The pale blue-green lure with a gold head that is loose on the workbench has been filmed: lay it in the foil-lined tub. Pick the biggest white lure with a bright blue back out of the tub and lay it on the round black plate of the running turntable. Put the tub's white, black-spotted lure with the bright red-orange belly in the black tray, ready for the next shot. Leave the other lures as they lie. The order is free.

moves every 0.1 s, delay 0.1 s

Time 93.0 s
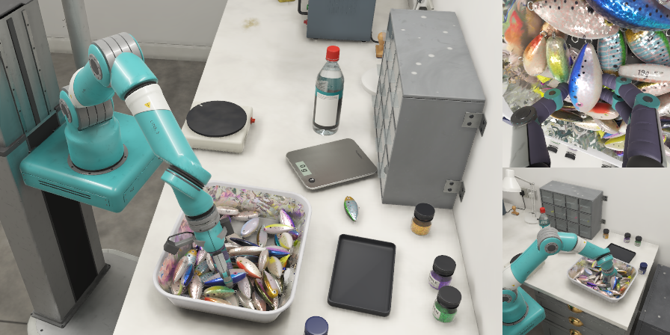C540 R491724437530593479479528594031t500476622i510521623m490520623e439638494

hold
hold
hold
hold
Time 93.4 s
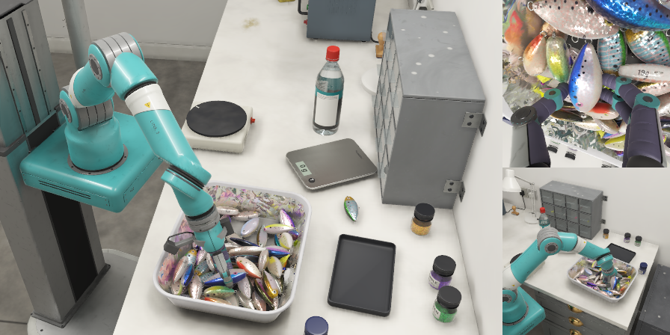C540 R491724437530593479479528594031t500476622i510521623m490520623e439638494

hold
hold
hold
hold
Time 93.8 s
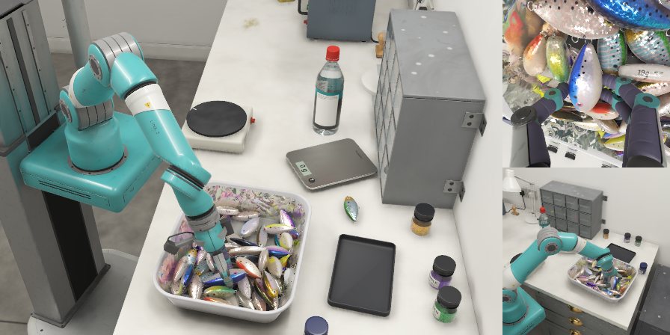C540 R491724437530593479479528594031t500476622i510521623m490520623e439638494

hold
hold
hold
hold
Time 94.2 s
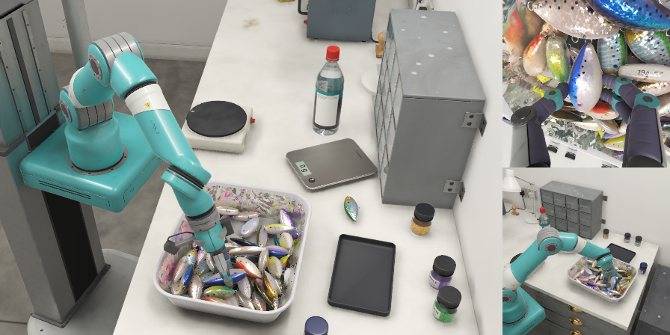C540 R491724437530593479479528594031t500476622i510521623m490520623e439638494

hold
hold
hold
hold
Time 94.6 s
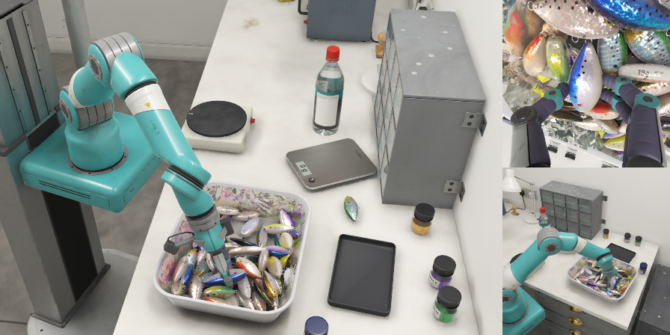C540 R491724437530593479479528594031t500476622i510521623m490520623e439638494

hold
hold
hold
hold
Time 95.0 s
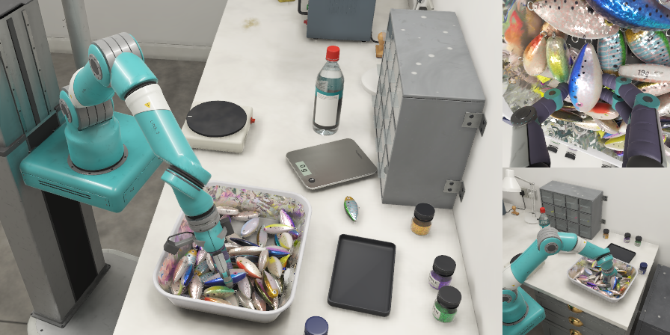C540 R491724437530593479479528594031t500476622i510521623m490520623e439638494

hold
hold
R499493501
R498483503
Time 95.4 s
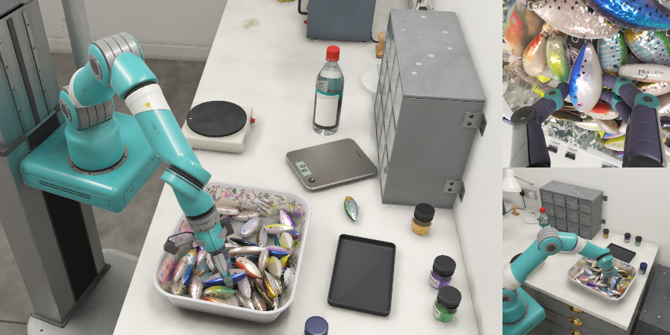C540 R491723437530593479479528594031t500476622i510521623m490520623e439637494

R497470509499501498500
R497463517499503495500
R500466530502507491500
R504474540506511488500t500511497i500491498m500490497
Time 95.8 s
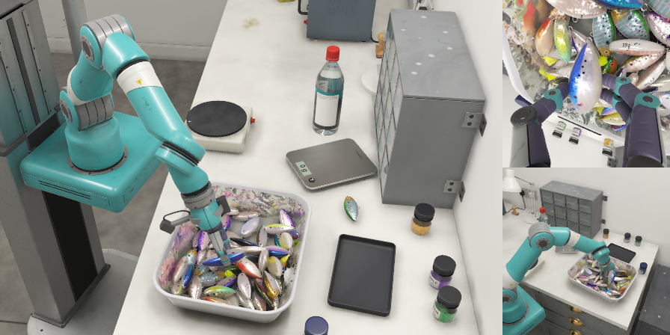C540 R490710444535591477486529595031t500476622i510521623m490520623e434629503

R507483544509516485500t500513496i500489497m500489496
R507489542511519484500t500515496i500488497m500488496
R506493539511521484500m500487496
R505494537511522485500
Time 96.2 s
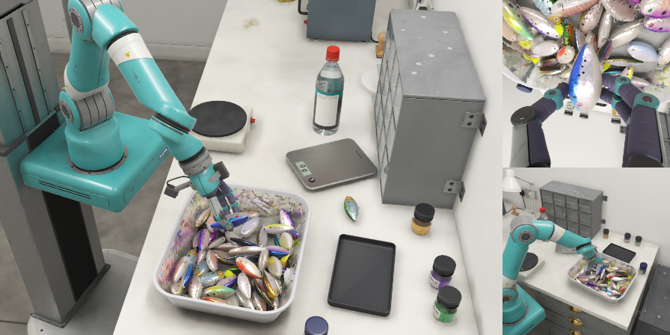C540 R493705459547585478511518598030t500476622i510521623m490520623e429623512

R504495539512523485500t500513496i500490497m500490497
R504496541512523486500t500510498i500492498m500492498
R503496543512523487500
R503496545513523488500
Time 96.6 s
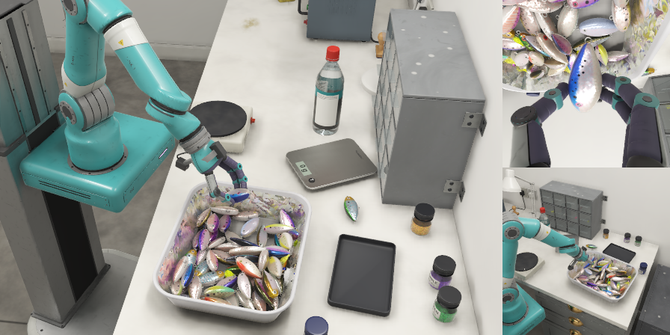C540 R495703476557578474544498590031t500475622i510521623m490520623e423618522

R501496548513523489500t500512497m500491498
R500496551513522489500t500514496i500490497m500490497
R497496554514523490500t500515495i500489496m500488496
R495497555516523492500t500516495i500488496
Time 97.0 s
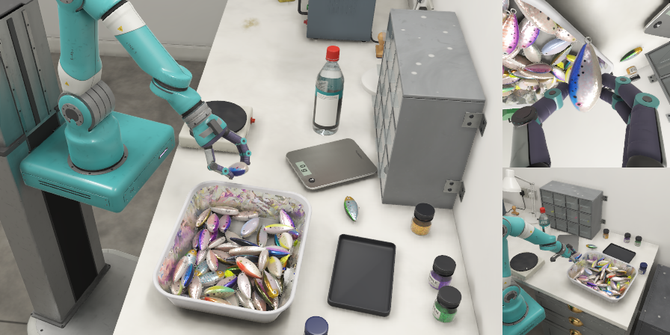C540 R495701499560573467571471564030t500476622i510521623m490520623e414616534

R493498555517522494500
R493499555518521495500
R492499553518522497500
R491499551519522500500
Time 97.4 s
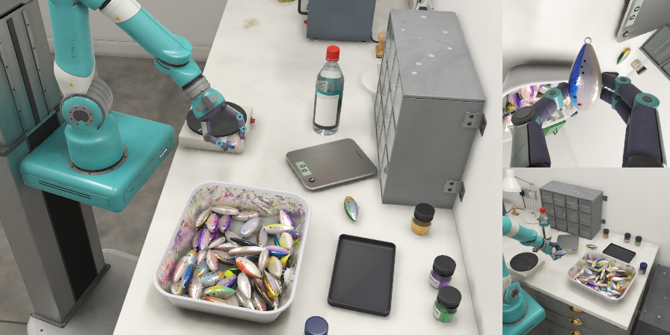C540 R491700521554577467584454530030t500476622i510521623m490520623e409615536

R491499548519522502500
R492500545518522504500
R492500542518522506500
R492501540518522507500
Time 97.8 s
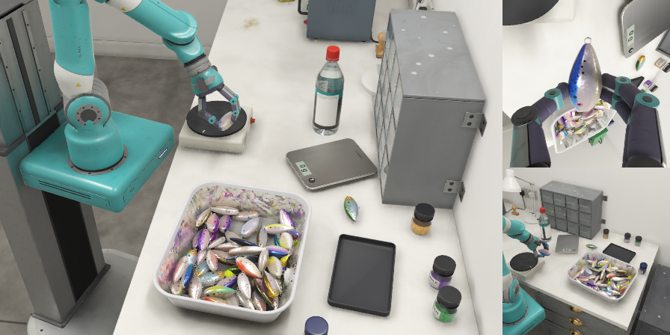C540 R487700540540587472589456490030t500476622i510521623m490520623e411615538

R491501541517521509500
R491504543515519511500
R491509545512513512500
R491516542508507512500
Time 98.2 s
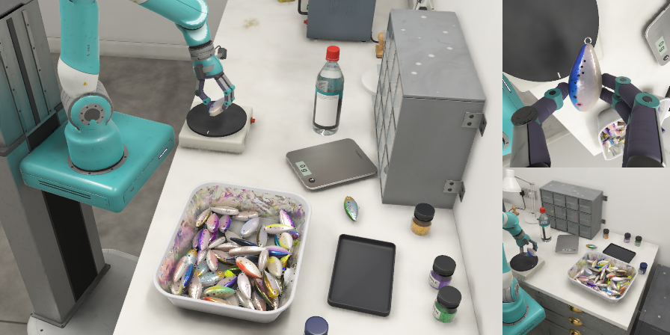C540 R482702558521596483587474459030t500476622i510521623m490520623e418616542

R494523529503502509500
R498528516501500506500
R501524506
R501517502
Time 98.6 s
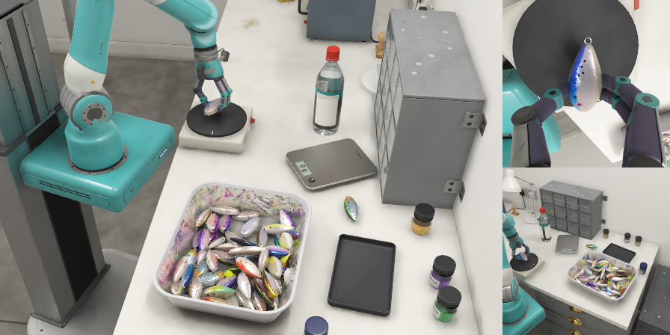C540 R479712566511598485588484456030t500476622i510521623m490520623e427619548

R501509500t500513496i500490497m500490497
Rt500511497i500492498m500492498
hold
hold
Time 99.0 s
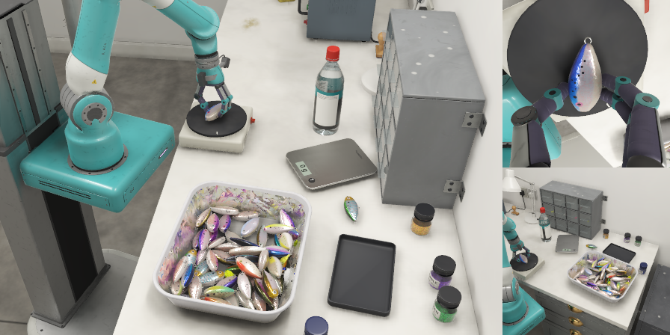C540 R480715566511598485589483457030t500476622i510521623m490520623e428619548

hold
hold
hold
hold
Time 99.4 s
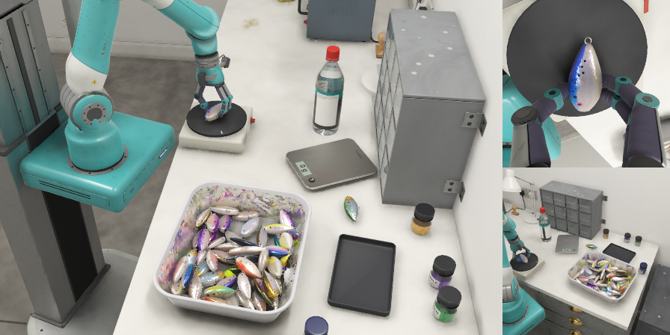C540 R480715566511598485589483457030t500476622i510521623m490520623e428619548

hold
hold
hold
hold
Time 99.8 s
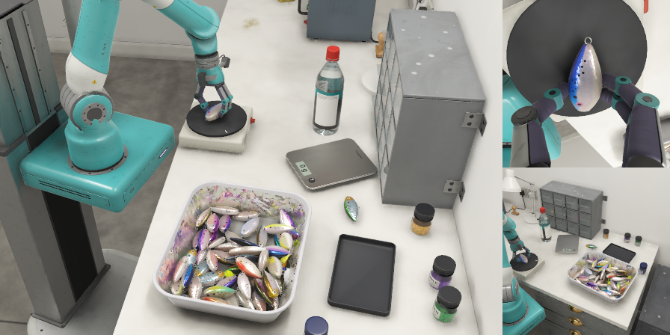C540 R480715566511598485589483457030t500476622i510521623m490520623e428619548

hold
hold
hold
hold
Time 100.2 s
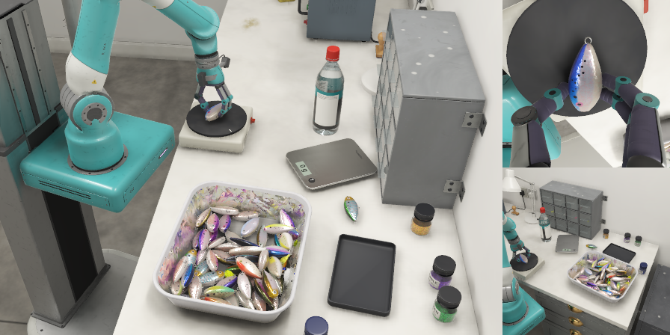C540 R480715566511598485589483457030t500476622i510521623m490520623e428619548

hold
hold
hold
hold
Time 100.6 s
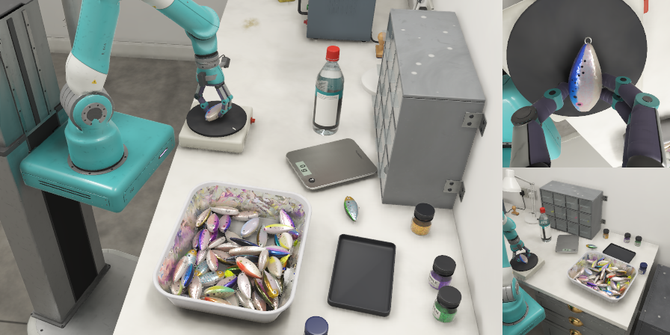C540 R480715566511598485589483457030t500476622i510521623m490520623e428619548

hold
hold
hold
hold
